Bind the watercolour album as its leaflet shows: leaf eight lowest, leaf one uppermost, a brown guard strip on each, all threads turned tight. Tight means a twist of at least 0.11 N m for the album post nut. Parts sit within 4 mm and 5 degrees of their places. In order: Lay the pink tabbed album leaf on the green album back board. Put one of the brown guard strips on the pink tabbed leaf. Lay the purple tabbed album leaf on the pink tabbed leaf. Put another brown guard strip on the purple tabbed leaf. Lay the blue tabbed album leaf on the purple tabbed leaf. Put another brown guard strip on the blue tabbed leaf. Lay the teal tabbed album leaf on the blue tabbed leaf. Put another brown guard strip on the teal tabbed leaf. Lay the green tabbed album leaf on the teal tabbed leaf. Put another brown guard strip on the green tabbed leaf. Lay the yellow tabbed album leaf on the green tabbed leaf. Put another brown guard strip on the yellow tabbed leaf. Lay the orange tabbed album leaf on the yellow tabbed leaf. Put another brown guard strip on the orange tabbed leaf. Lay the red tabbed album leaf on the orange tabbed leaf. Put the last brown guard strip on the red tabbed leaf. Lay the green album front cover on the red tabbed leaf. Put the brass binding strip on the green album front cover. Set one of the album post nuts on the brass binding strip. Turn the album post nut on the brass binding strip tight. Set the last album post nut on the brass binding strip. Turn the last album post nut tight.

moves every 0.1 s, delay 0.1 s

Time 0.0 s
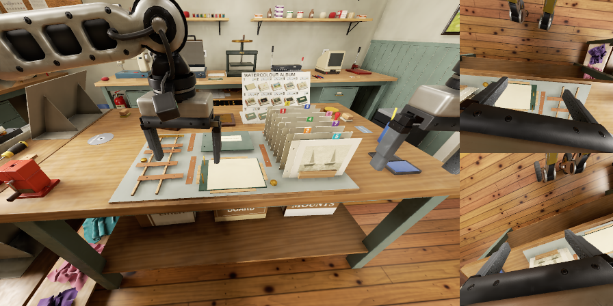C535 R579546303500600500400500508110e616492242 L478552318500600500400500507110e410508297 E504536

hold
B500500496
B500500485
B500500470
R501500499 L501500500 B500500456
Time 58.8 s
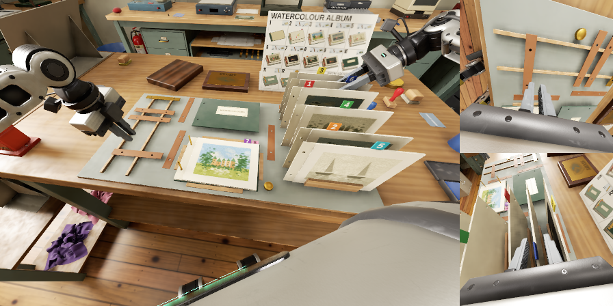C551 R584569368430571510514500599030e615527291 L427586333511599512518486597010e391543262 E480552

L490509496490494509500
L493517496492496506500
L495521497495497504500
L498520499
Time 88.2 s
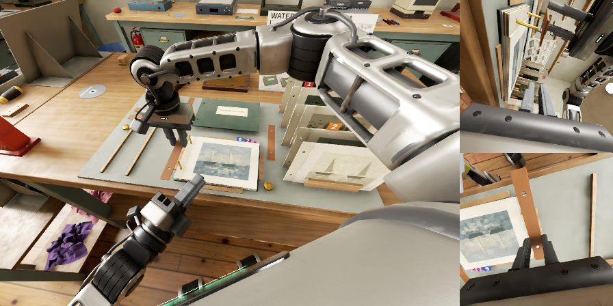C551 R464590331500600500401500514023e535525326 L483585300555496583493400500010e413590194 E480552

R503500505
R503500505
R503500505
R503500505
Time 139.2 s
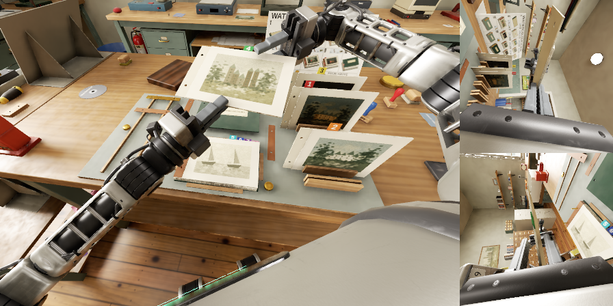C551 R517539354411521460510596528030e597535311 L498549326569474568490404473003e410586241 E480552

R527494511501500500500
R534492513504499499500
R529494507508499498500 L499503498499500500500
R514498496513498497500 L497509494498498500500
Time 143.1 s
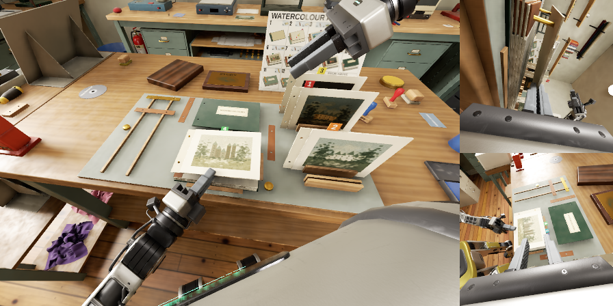C551 R530537333430571510514500599030e619525284 L489591308555497584493400501003e419595202 E480552

L500510500
L500508500
L500505500
hold
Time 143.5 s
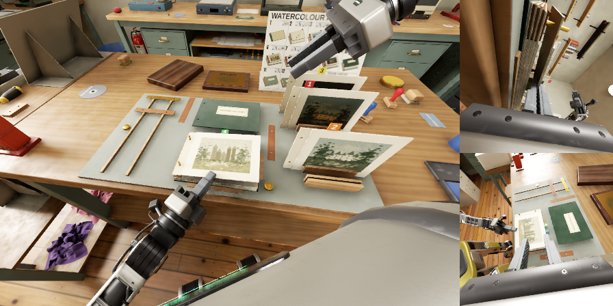C551 R530537333430571510514500599030e619525284 L489595308555497584493400501003e420595201 E480552

hold
hold
R500500500500500500504 L500499499500500500510
L500499499500500500507
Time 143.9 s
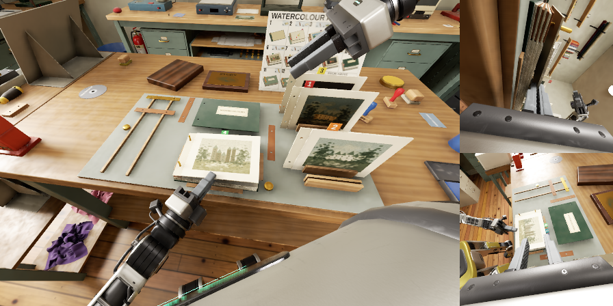C551 R530537333430571510514500599034e619525284 L489594308555497584493400501012e420595201 E480552

hold
hold
R500502501501498499500 L498501498
R501507501502494497500 L496501494
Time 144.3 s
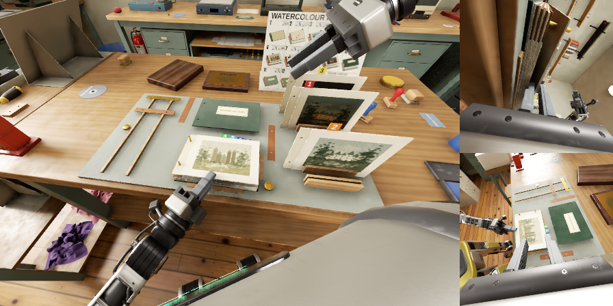C551 R530538333431571509512499599034e619525284 L489595307555497584493400501010e420595200 E480552

R501512502503491495500 L494500491
R501517503505488494500 L492500488
R501519503505485493500 L491499486
R502519504505484492500 L491496486
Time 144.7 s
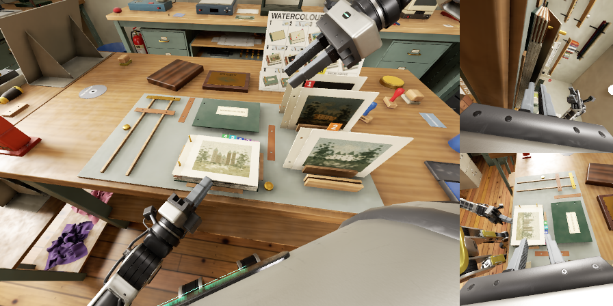C551 R531544335436577502494493600034e617526288 L486595302555497584493400501010e417592195 E480552

R502520504506484492500 L493492490
R502521504506484492500 L496487495
R502520504506484492500e493501513 L499485499
R502520505506484493500e492500513 L500485500
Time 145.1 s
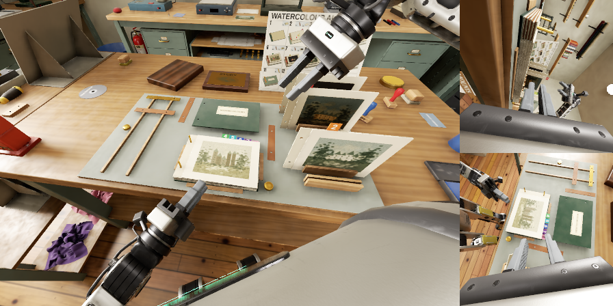C551 R532555337447585493465486593034e613528294 L484589299555497584493400501010e414590192 E480552

R502520505506485493500 L500487500
R502520504505485492500 L500489500
R502519504505484492500 L500490500
R502519505506484492500 L500492500
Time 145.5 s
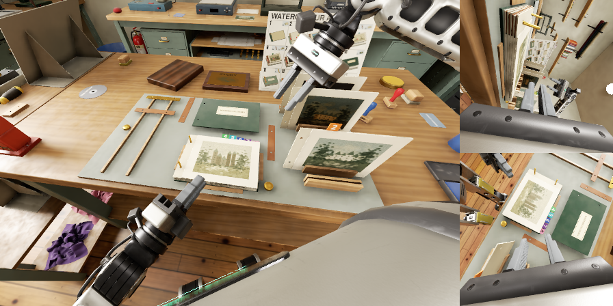C551 R533563339460591489442484580034e610529299 L483584299555497584493400501010e413590193 E480552

R503520505506484492500 L501494500
R503520505506484492500
R502519506506485492500
R502519506506485493500
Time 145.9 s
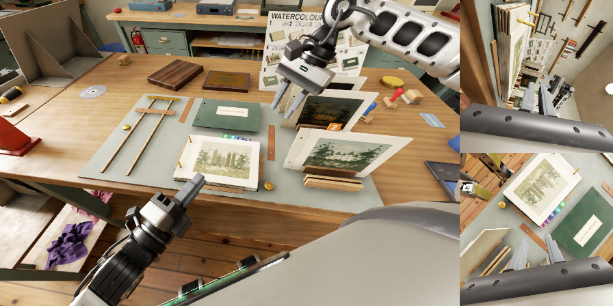C551 R534572341474596490423486562034e606531304 L484583299555497584493400501010e413590194 E480552

R503520506505484492500
R503519506505484492500
R502519506506484493500
R502519506506484493500
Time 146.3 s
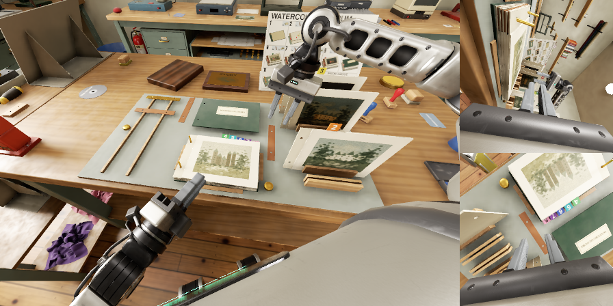C551 R535581344487599493409491540034e602534307 L484583299555497584493400501010e413590194 E480552

R502518506506485492500
R502518506505486493500
R501520505504488494500
R501525504504492496500
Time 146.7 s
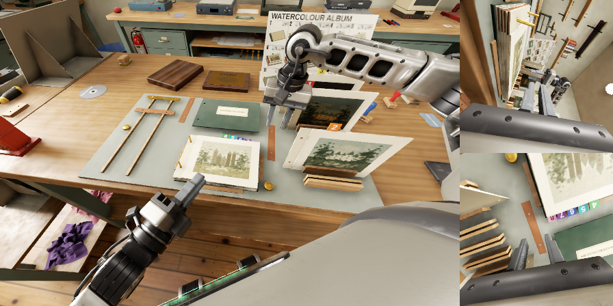C551 R536588346498600498402498522034e599536310 L484583299555497584493400501010e413590194 E480552

R500525502503495498500
R501521501e499504500
R501514500e500500500
R500505500500500500500
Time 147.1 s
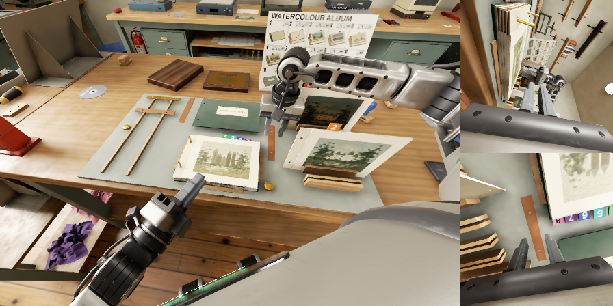C551 R536598346500600500402500518034e598538310 L484583299555497584493400501010e413590194 E480552

hold
hold
R500500500
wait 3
R500501500
R500503499
R500505499
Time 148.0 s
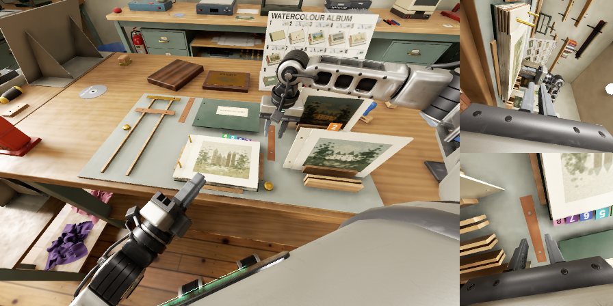C551 R536598346500600500402500517034e598538310 L484583299555497584493400501010e413590194 E480552

R501506499
R501506499
R500506500
R500505500
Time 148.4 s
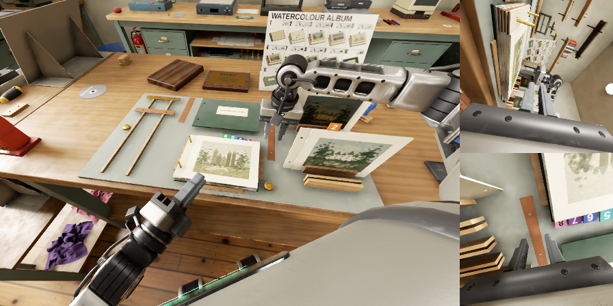C551 R536600346500600500402500517034e598539310 L484583299555497584493400501010e413590194 E480552

R500505500
R500506500
R500506500
R500506500
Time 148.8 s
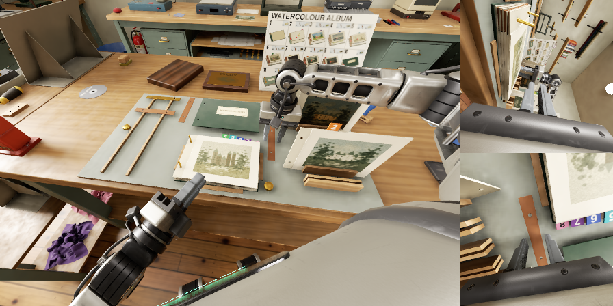C551 R536603346500600500402500517034e598540310 L484583299555497584493400501010e413590194 E480552

R500505500
R500504500
R500503500
hold
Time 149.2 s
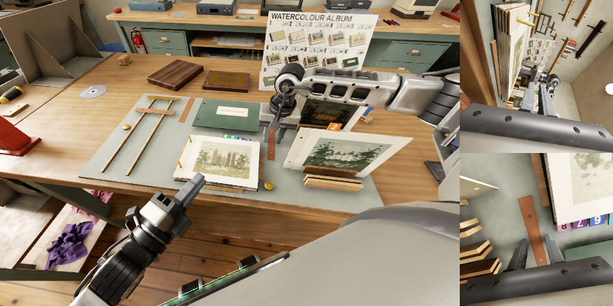C551 R536604346500600500402500517034e598540310 L484583299555497584493400501010e413590194 E480552

R500500500
hold
hold
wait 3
R500500500500501500466
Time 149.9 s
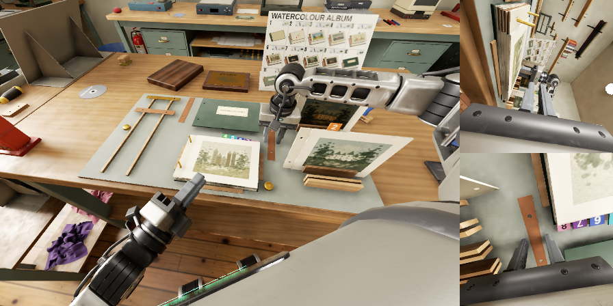C551 R536604346500600500402500518032e598540310 L484583299555497584493400501010e413590194 E480552

hold
R500500500500500500500
hold
R500495500
R500487500
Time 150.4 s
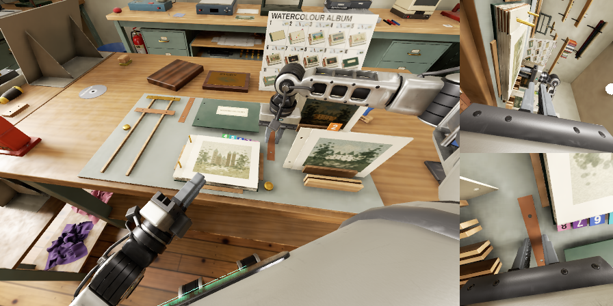C551 R536604346500600500402500518023e598540310 L484583299555497584493400501010e413590194 E480552

R495478499
R486472497
R473474494
R459484491
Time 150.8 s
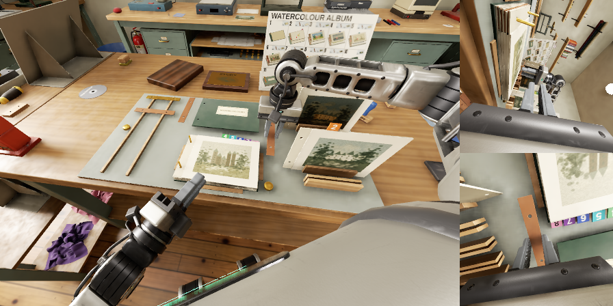C551 R530593345500600500402500518023e595538313 L484583299555497584493400501010e413590194 E480552

R451492490500499500500
R450494489
R450494489
R450494489500499500500
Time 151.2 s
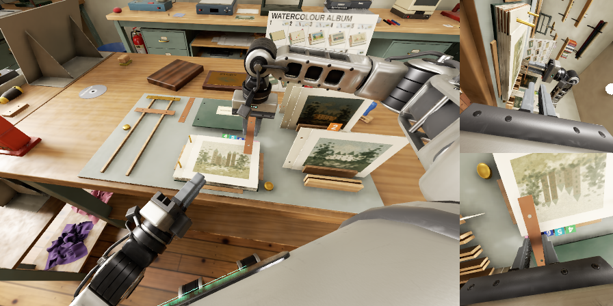C551 R511590341500600500401500517023e577539322 L484583299555497584493400501010e413590194 E480552

R450494489
R450494489
R450494489
R450494489500499501500
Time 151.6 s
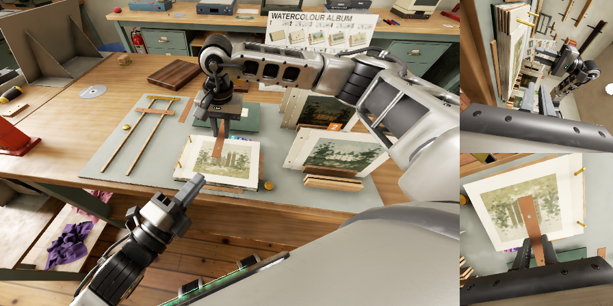C551 R488587336500600500401500516023e556539327 L484583299555497584493400501010e413590194 E480552

R453494489
R457495490
R464499492
R472505494
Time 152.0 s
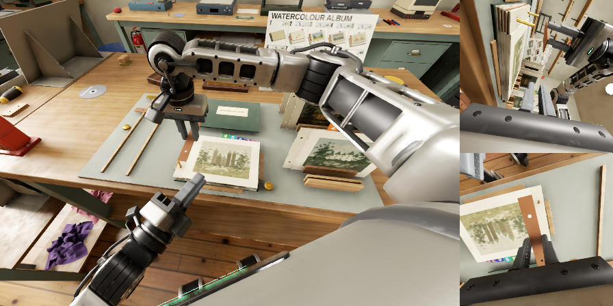C551 R468585331500600500401500515023e538538326 L484583299555497584493400501010e413590194 E480552

R481511497
R491513499
R498510499
R500505500
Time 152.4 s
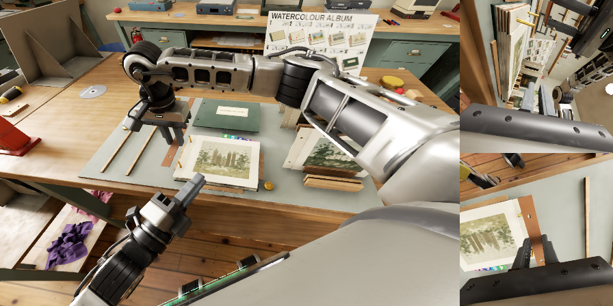C551 R461589330500600500401500516023e533540324 L484583299555497584493400501010e413590194 E480552

hold
R500500500
hold
hold
hold
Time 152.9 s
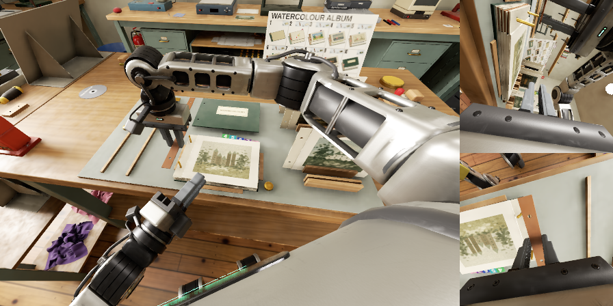C551 R461590330500600500401500515023e533540324 L484583299555497584493400501010e413590194 E480552

hold
R501500500
R503500499
R505501499
R506501499
R505501498
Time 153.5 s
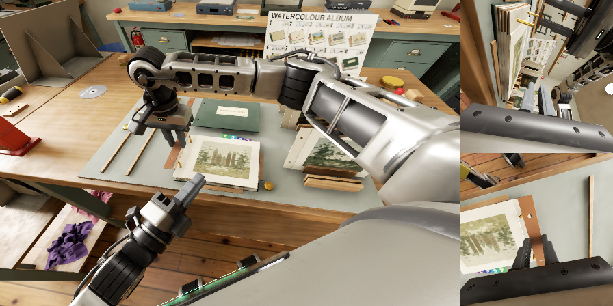C551 R463590330500600500401500516023e535540325 L484583299555497584493400501010e413590194 E480552

R505500498500499499500
R505500499
R505500499
R505501499
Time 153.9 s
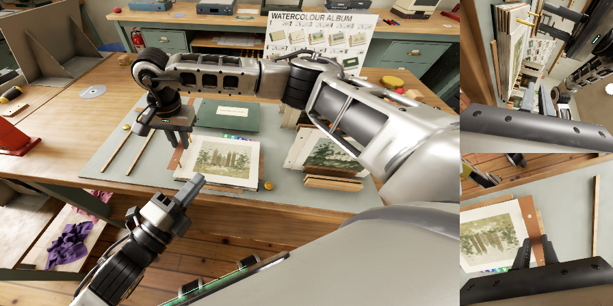C551 R465590329500600500401500515023e537540325 L484583299555497584493400501010e413590194 E480552

R505502499
R503503499
R501504499
R500505500
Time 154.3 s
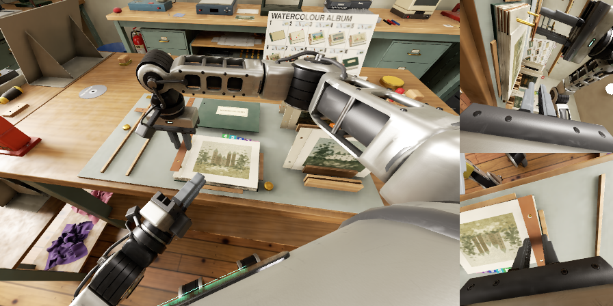C551 R467592328500600500401500515023e538541325 L484583299555497584493400501010e413590194 E480552

R500505500
R500506500
R500506500
R500506500
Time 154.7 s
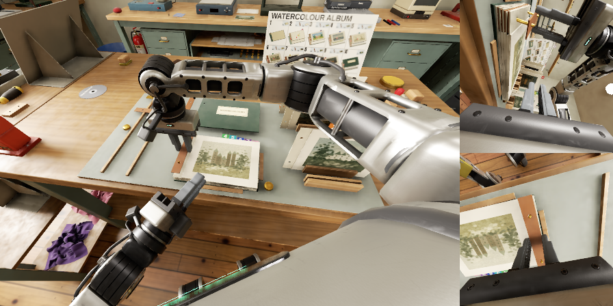C551 R467594328500600500401500515023e538542325 L484583299555497584493400501010e413590194 E480552

R500505500
R500505500
R500505500
R500505500
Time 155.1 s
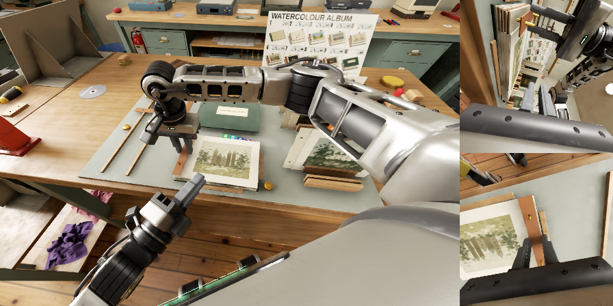C551 R467597328501600500401501515023e538543325 L484583299555497584493400501010e413590194 E480552

R500505500
R500504500
hold
hold
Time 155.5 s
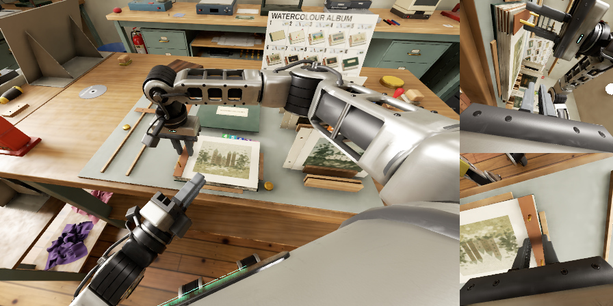C551 R467598328500600500401500515023e538544325 L484583299555497584493400501010e413590194 E480552

hold
R500500500500500500510
hold
hold
hold
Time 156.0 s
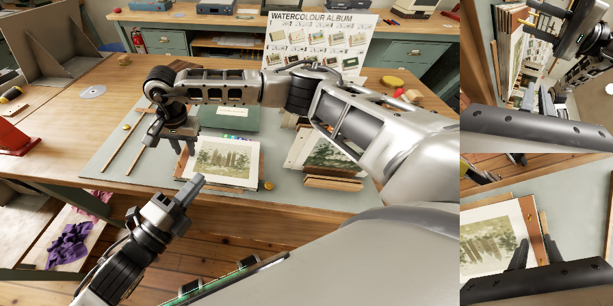C551 R467598328500600500401500515033e538544325 L484583299555497584493400501010e413590194 E480552

R500493500
R500482500
R506471502499502500500
R516465505497506498500
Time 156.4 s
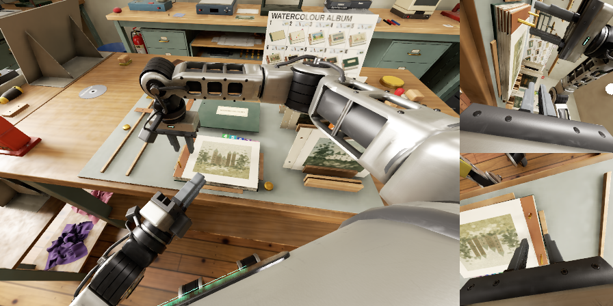C551 R469589329501600499401501517033e539541326 L484583299555497584493400501010e413590194 E480552

R527465509495510497500
R537471512492513495500e526480505
R542474513491514494500e530475504
R543474514492515494500e532472502
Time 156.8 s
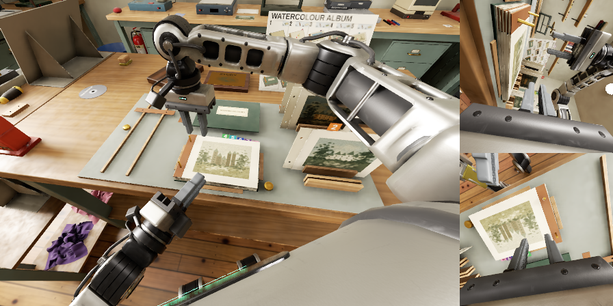C551 R483577333506599489406509533033e550531328 L484583299555497584493400501010e413590194 E480552

R543475514492515495500e531470499
R543475514491516495500e529471497
R543474513491516494500e525471495
R543474513492515494500e524473493
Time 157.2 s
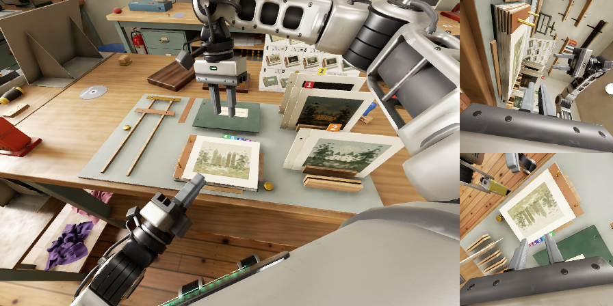C551 R502566339509596474418522553033e563519326 L484583299555497584493400501010e413590194 E480552

R542474514492515495500e523475491
R542475514492515495500e517474491
R542475515492516495500e516474489
R542477516493517498500e517479489
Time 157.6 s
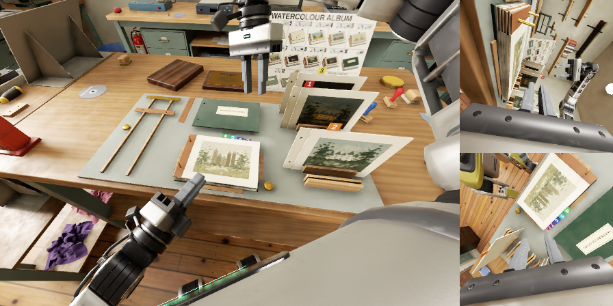C551 R523553347507591459437536569033e572507322 L484583299555497584493400501010e413590194 E480552

R541481517495517501500e519488490
R538485518498516503500
R534489519500516505500
R530494518502516508500
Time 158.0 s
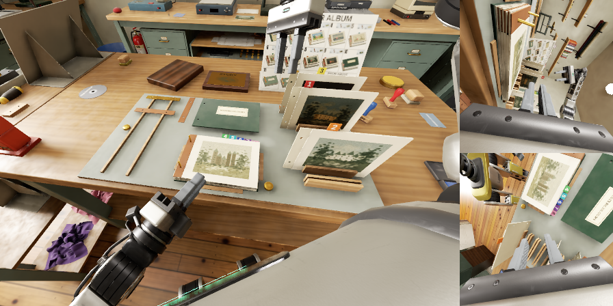C551 R538547354492589456452535580033e581505318 L484583299555497584493400501010e413590194 E480552

R526498518504515509500
R524499518505514510500
R522500518505514510500
R522500518505514510500
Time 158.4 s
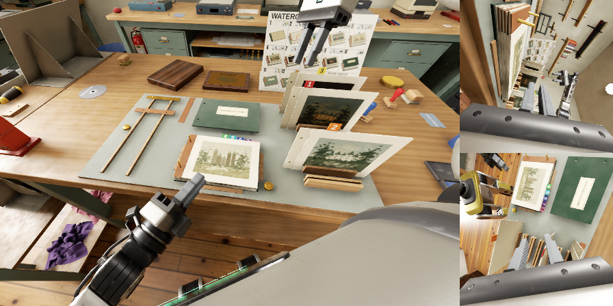C551 R549546361469589466467523592033e591508313 L484583299555497584493400501010e413590194 E480552

R523500518505513510500
R523499519505513511500
R523499519505514511500
R524499518505514510500
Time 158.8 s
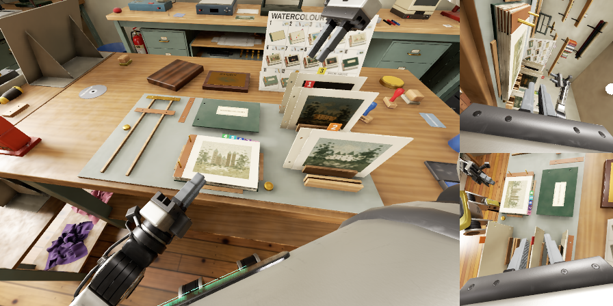C551 R559546370449584482484512598033e598512310 L484583299555497584493400501010e413590194 E480552

R524499518505514510500
R524498519506514510500
R526501518505514510500
R529505516504512509500
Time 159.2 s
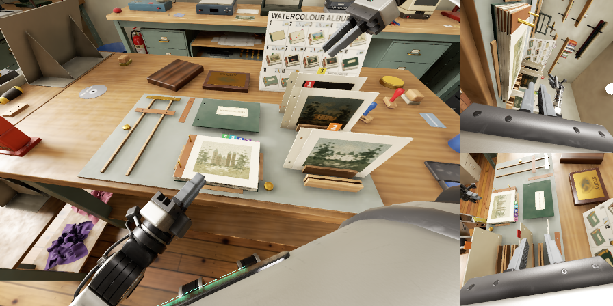C551 R570546378435576501505503600033e602516306 L484583299555497584493400501010e413590194 E480552

R530509511504509507500
R528514505503505504500
R524515500501502502500
R518513498
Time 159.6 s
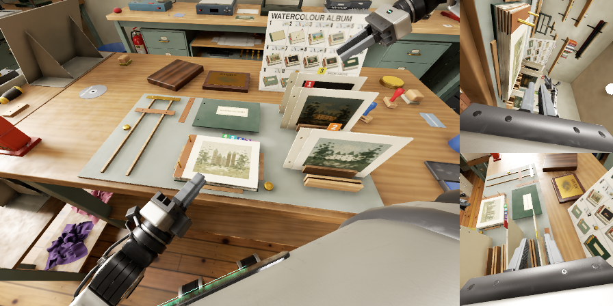C551 R583551380430571510514500599033e604519306 L484583299555497584493400501010e413590194 E480552

R511508499
R505504499
hold
R500500500
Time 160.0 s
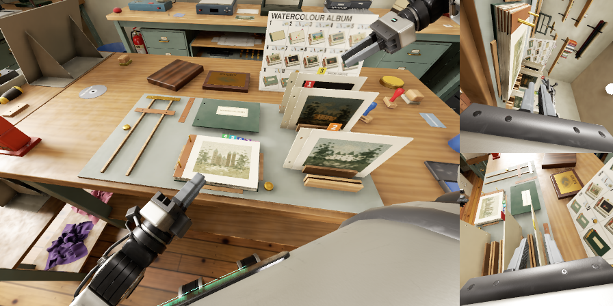C551 R586553380430571510514500599033e604520306 L484583299555497584493400501010e413590194 E480552

hold
hold
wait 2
R500510499500501500500
R500521497
